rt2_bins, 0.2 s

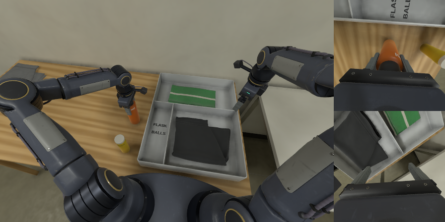R 503 -256 272, 10 0 -100, 85 -52 8, 110. L 480 260 139, 1 0 -100, -100 4 -1, 57. Base. Head 8 55. Camera 45 11 777, 57 8 -82, 14 -99 0

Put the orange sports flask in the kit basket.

0 128 128 128 128 128 128 1 128 128 132 128 128 128 146 128 128 128 128 128
